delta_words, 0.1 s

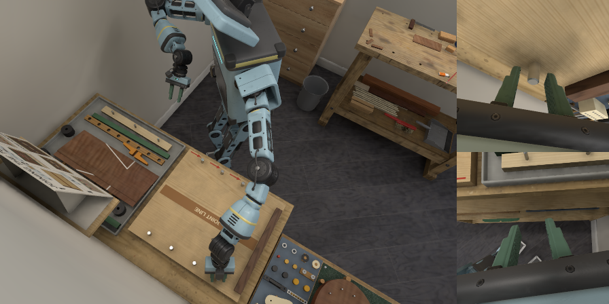R -175 1115 893, -20 83 -53, -94 0 35, 36. L 64 1209 69, 0 91 -42, 100 0 -1, 36. Base. Camera 1267, 8 88 47, 100 -9 0

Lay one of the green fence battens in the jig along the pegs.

R right 0 tipaway 0 L up 23 tipaway 0 B500500500
